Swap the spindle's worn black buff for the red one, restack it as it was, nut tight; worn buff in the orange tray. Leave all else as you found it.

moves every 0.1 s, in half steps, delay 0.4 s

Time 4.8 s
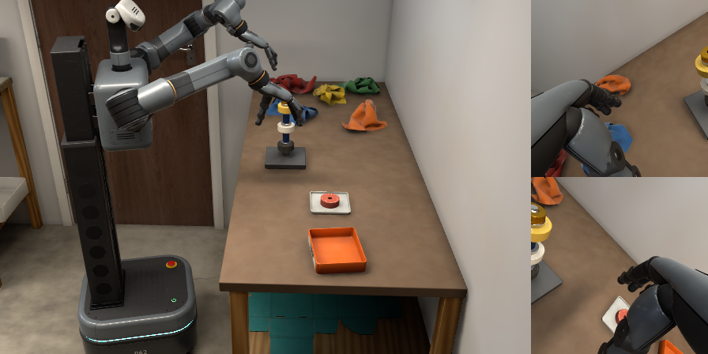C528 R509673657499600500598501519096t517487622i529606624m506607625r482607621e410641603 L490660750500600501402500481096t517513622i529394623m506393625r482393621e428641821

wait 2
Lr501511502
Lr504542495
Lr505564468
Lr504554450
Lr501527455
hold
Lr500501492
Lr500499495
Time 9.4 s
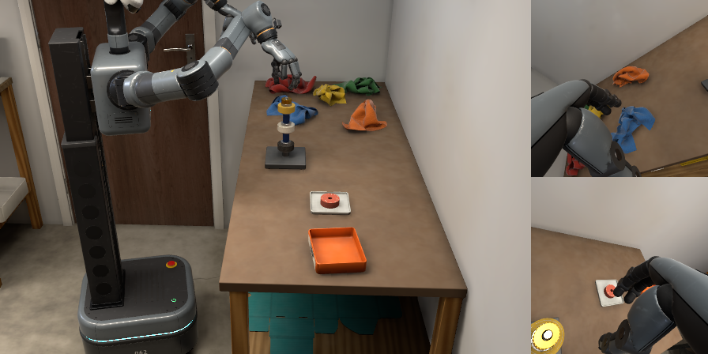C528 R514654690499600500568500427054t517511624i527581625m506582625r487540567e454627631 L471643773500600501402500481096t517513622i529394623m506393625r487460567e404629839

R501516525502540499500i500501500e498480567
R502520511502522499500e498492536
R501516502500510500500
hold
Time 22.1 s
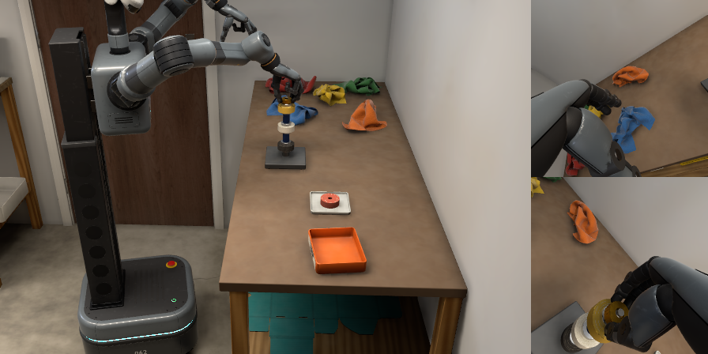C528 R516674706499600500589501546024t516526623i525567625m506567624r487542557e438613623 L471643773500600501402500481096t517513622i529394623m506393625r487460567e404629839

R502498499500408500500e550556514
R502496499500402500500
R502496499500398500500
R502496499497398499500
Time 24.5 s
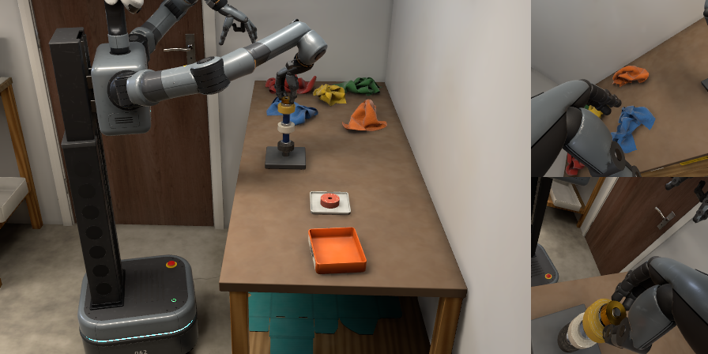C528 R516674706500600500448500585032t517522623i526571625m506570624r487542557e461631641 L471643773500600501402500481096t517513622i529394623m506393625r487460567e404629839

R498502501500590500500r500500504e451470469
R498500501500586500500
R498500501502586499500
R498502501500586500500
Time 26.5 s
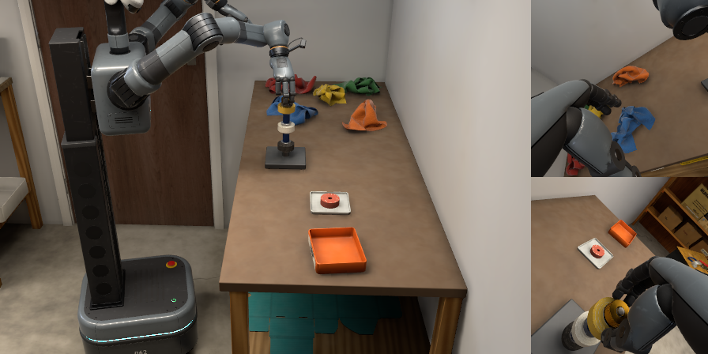C528 R516674706500600500509500400041t517518624i526576625m506575624r487540566e455607663 L471643773500600501402500481096t517513622i529394623m506393625r487460567e405629839

hold
Rt500501500i500498499m500499500
Rt500505500i499494499m500496500
hold
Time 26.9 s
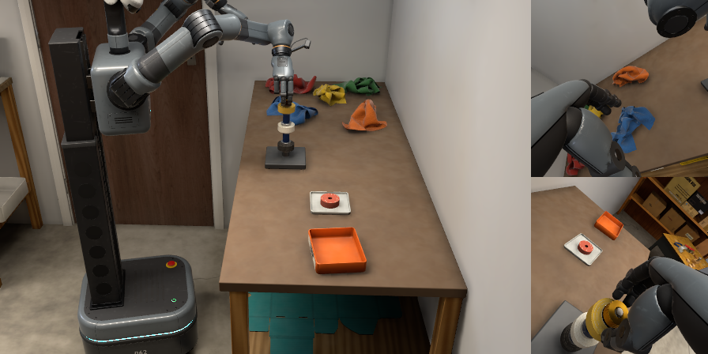C528 R516674706500600500500500400041t517518624i526576625m506575624r487540566e454606668 L471643773500600501402500481096t517513622i529394623m506393625r487460567e404629839

Rt500505500i500496500m500496500
Rt500504500i500497500m500496500
Rt500504500i500497500m500496500
Rt499504500i500496500m500496500
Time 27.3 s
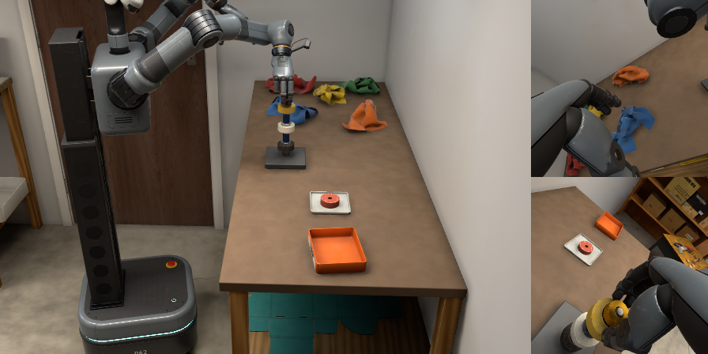C528 R516674706500600499500499400036t517520624i526572624m506573624r487540566e454606668 L471643773500600501402500481096t517513622i529394623m506393625r487460567e404629839

Rt500499500i500501500m500496500
Rt500504499i500499500m500498500
Rt501513497i500495499m500495498r500500498
Rt501518495i499492498m500493497r500500497
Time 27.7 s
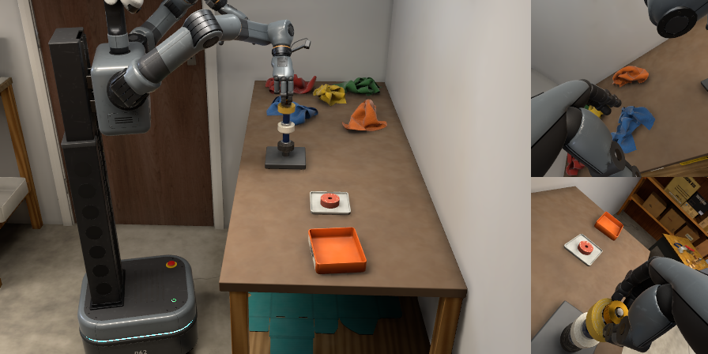C528 R516674706500600499500499400028t517524624i526569624m506568625r487540566e454606668 L471643773500600501402500481096t517513622i529394623m506393625r487460567e404629839

R500500500500484500500t501514497i500494499m500494498
R500500500500464500500t501514497i499493499m500493498r500500497
R500498500502438499500r500500497e481482456
R499500498502414499500
R499500498500402500500t502516496i499492498m500492497r500500497
R500500500500398500500t502518495i499491498m500491497e471500408
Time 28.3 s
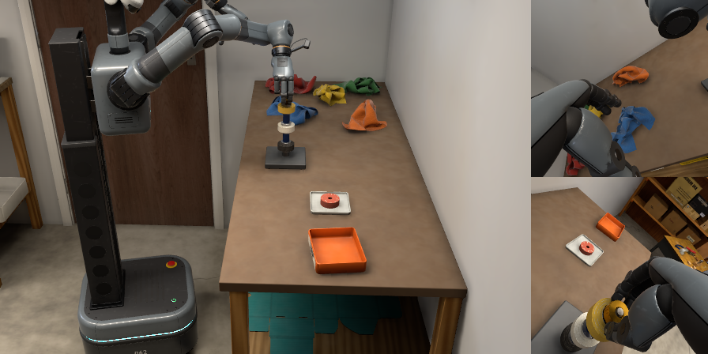C528 R516674706500600499505499400025t517526623i525568624m506567624r487540564e454605667 L471643773500600501402500481096t517513622i529394623m506393625r487460567e404629839

R500500500502398499500t502520494i499490497m500490496r500501497
R498500501502400499500
R498500501500400500500r500501498e467530413
R500500500500400500500r500501498
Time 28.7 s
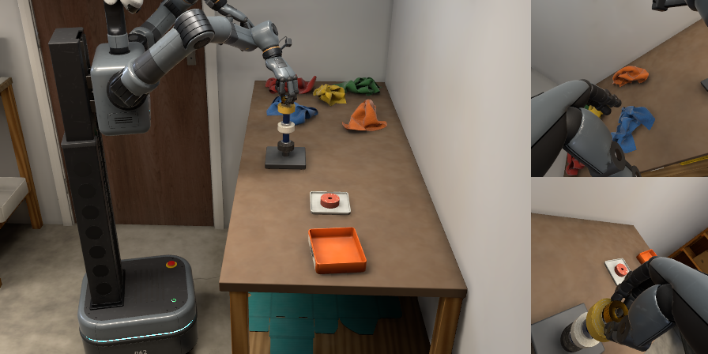C528 R516674706500600500560500420025t517526624i525568625m506567625r487541561e449603653 L471643773500600501402500481096t517513622i529394623m506393625r487460567e404629839

R498500501502402499500
R498500501502406499500e478528452
R500498500500410500500
R500498500499414498500
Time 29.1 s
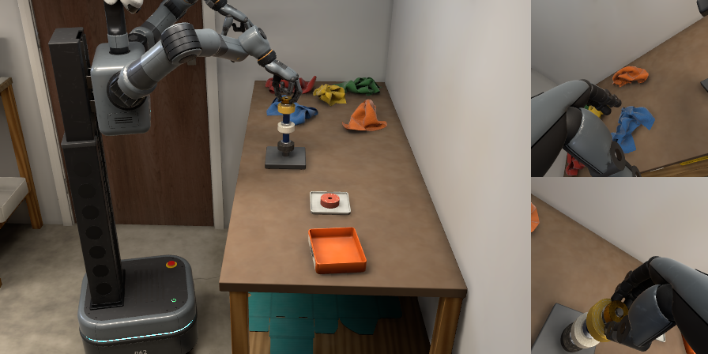C528 R516674706500600500599500485024t517527623i525568624m506567624r487542558e442607633 L471643773500600501402500481096t517513622i529394623m506393625r487460567e404629839

R500498500501416497500e518540487
R500498500499414498500e536556495
R500498500500410500500e547558509
R500498500500404500500
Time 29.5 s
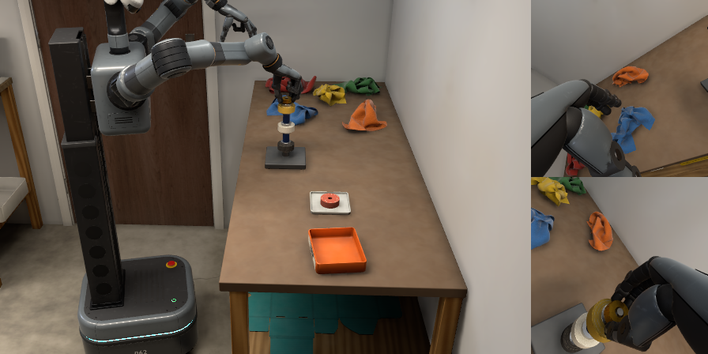C528 R516674706499600500584501555024t517527623i525568624m506567624r486542556e438613623 L471643773500600501402500481096t517513622i529394623m506393625r487460567e404629839

R501498502499400498500
R501496502497398499500
R501496502498398501500
R501498502498398501500e557518592
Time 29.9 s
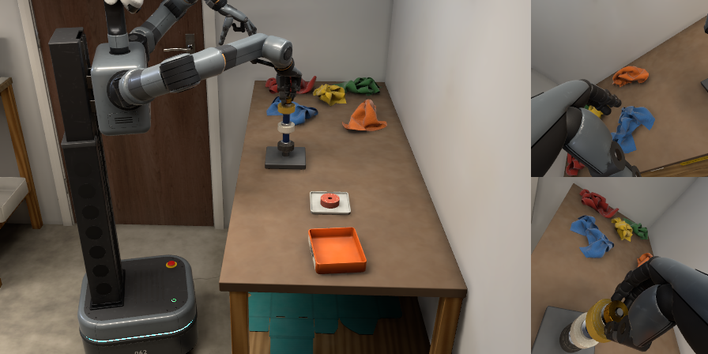C528 R516674706500600500533500595024t517527623i525568624m506567624r486542556e445624622 L471643773500600501402500481096t517513622i529394623m506393625r487460567e404629839

R501498502497400499500
R501498502497410499500e536504595
R500498500497426499500
R500496500496454498500
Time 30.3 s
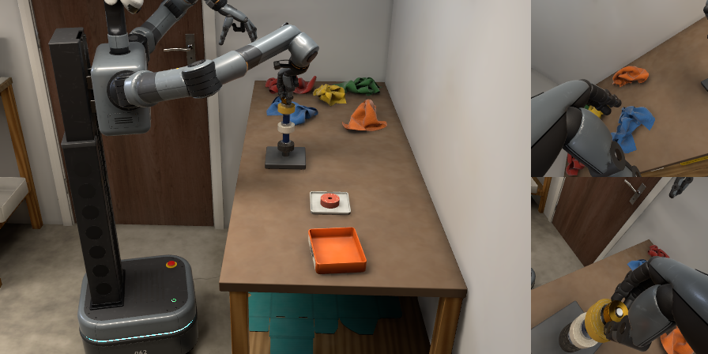C528 R516674706500600501458499591025t518527623i525568624m506567624r486542556e458631635 L471643773500600501402500481096t517513622i529394623m506393625r487460567e404629839

hold
R500496500497496499500
hold
hold
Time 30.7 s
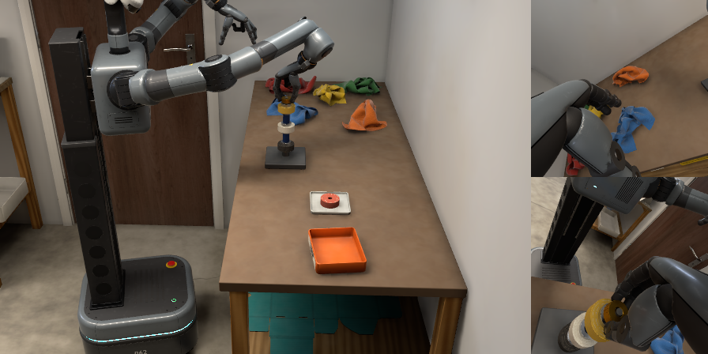C528 R516674706499600502411499545024t518527623i525568624m506567624r486542556e466633653 L471643773500600501402500481096t517513622i529394623m506393625r487460567e404629839

R500498500497506499500t501517495i499491498m500492497
R500498500497514499500t500507498i500496499m500497499
R500496500500528500500t500499500i500501500m500501500
R500498500500544500500m500501500e485488460
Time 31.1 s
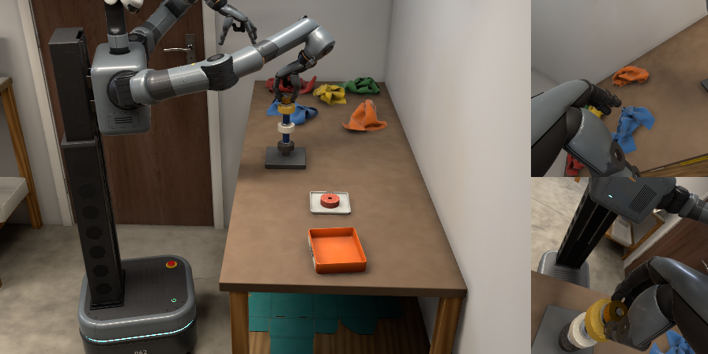C528 R516674706499600501407499538024t518527623i525568624m506567624r486542556e467633655 L471643773500600501402500481096t517513622i529394623m506393625r487460567e404629839

R499498498500568500500t500498500i500502500m500501500
R499498498500590500500t500498500i500502500m500502500
R496500498501600502500t501495500i500504500m500505500r500500501e449480407
R496500498503602501500t500493500i500505500m500506500r500499505
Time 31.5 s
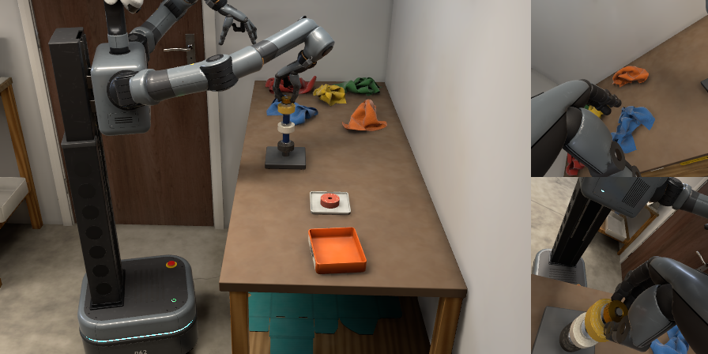C528 R516674706499600500412499548026t517526623i526569625m506568625r486542556e466633652 L471643773500600501402500481096t517513622i529394623m506393625r487460567e404629839

R496500498502602499500t500495500i500503500
R496500500502598499500r500499505e437472437
R498502501503594501500m500501500r500499505
R498502501503590501500t499500500r500499505e451470469
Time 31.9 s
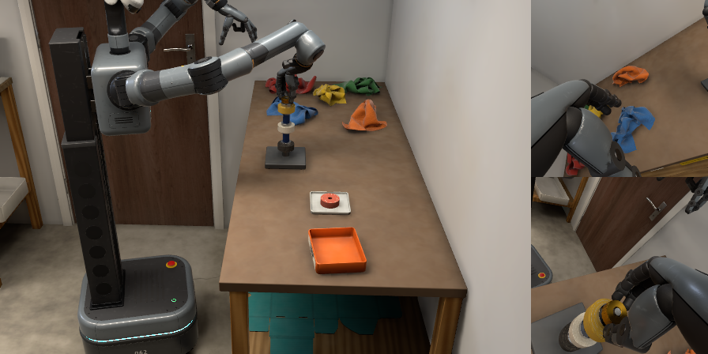C528 R516673706499600499457500590032t517523623i526572625m506570625r486542556e458629636 L471643773500600501402500481096t517513622i529394623m506393625r487460567e404629839

R498502501500588500500
R498500501500584500500r500500502
R498500501500584500500r500500501
R498502501499590498500e501480513
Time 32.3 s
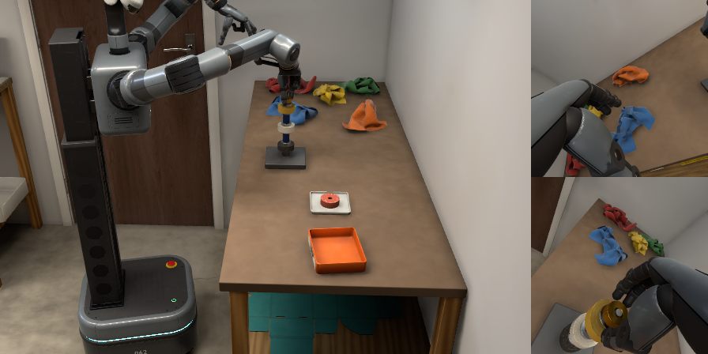C528 R516673706499600500530500595041t517518623i526575625m506575625r487541562e445624622 L471643773500600501402500481096t517513622i529394623m506393625r487460567e405629839

R499502503499596498500
R501500502499598498500
R503500501500600500500e533468564
R503500501498602501500
